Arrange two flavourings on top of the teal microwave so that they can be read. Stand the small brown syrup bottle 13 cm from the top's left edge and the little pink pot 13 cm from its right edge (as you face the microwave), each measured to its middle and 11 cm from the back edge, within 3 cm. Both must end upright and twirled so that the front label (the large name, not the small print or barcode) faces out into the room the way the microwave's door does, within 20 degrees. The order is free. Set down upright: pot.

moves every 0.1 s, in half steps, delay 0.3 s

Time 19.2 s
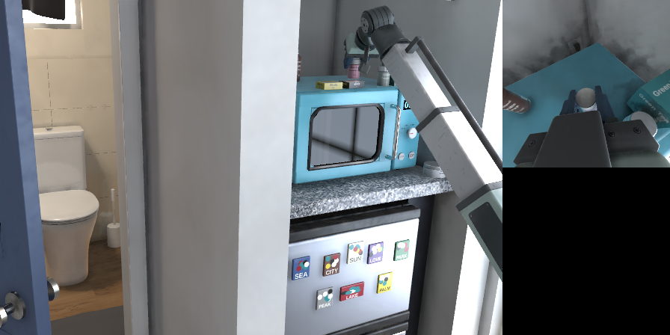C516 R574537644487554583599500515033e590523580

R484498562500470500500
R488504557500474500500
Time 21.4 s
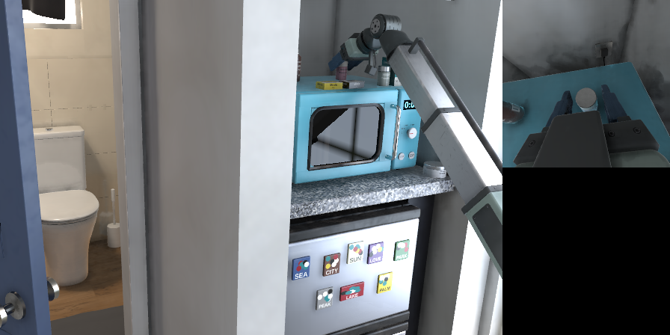C516 R568541664460554574588500548056e599525603

R511480445503502501500
R500478428506504504500
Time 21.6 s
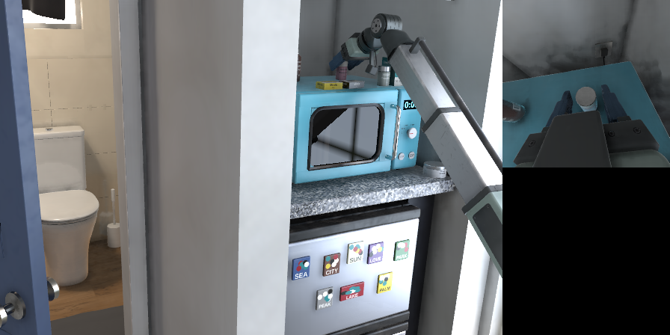C516 R569540663460554574588500548056e600525602

R498482414
R504490404
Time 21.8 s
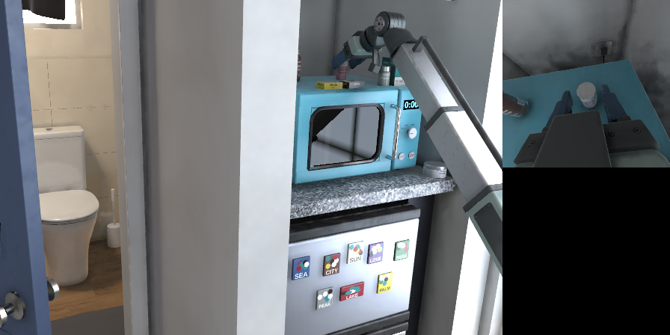C516 R570538659460554574588500548056e601523599

R513496409499500498500
R513500422496498497500
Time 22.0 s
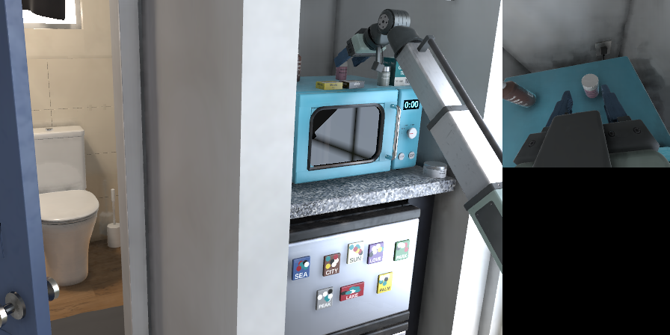C516 R571536651460552575589500546056e601523591

R511498437
R511498454497498499500
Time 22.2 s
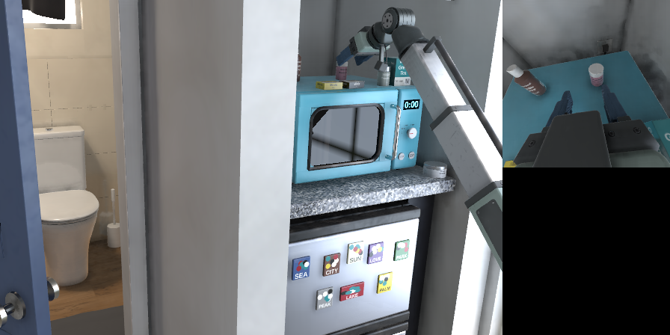C516 R572535641460552576589500546056e602522581

R508500471497498499500
R503500487
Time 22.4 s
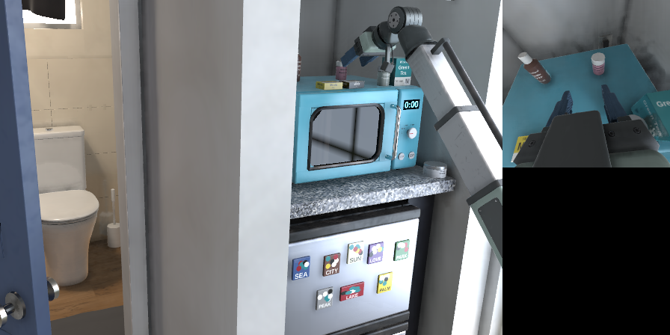C516 R573535632461553575588500547056e604522573

hold
hold
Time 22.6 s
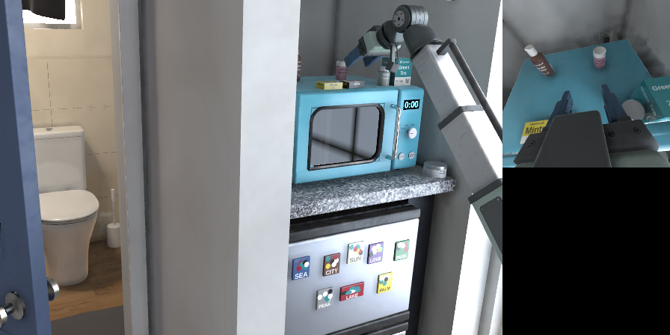C516 R575534626460553575588500547056e605522568

R500500500
hold
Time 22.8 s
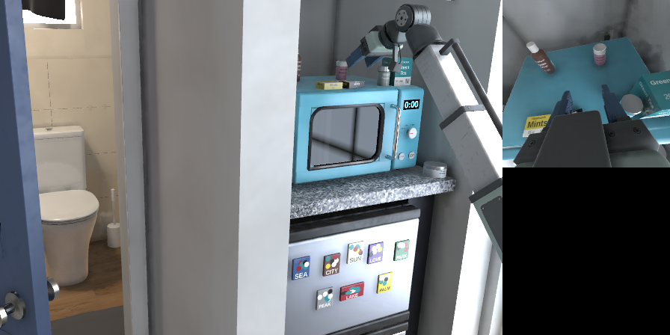C516 R575534625460554574588500548056e606522567

hold
hold
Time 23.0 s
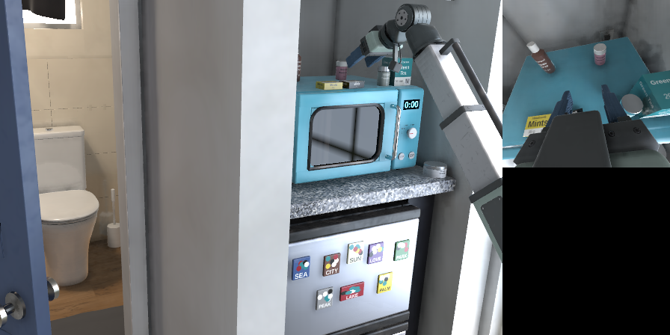C516 R575534625460554574588500548056e606522567

hold
hold
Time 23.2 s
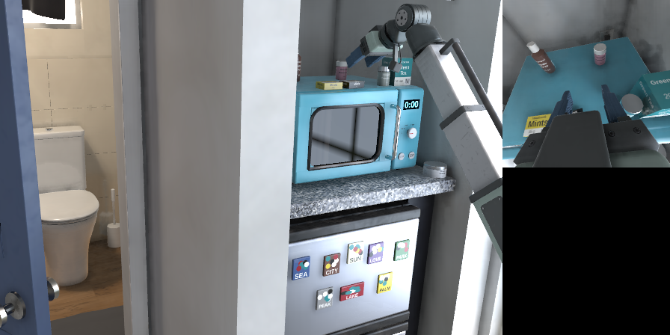C516 R575534625460554574588500548056e606522567

hold
hold
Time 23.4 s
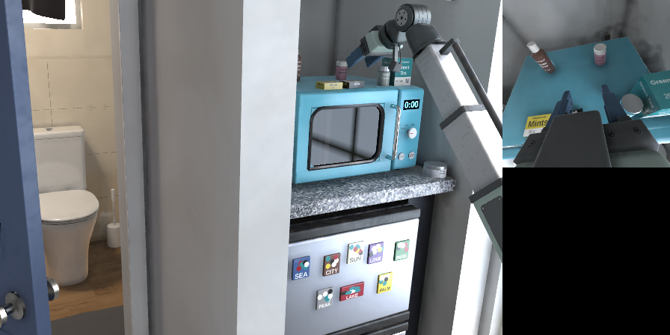C516 R575534625460554574588500548056e606522567

hold
hold
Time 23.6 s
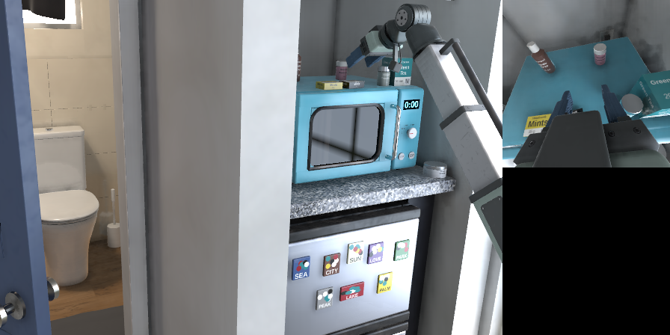C516 R575534625460554574588500548056e606522567

done
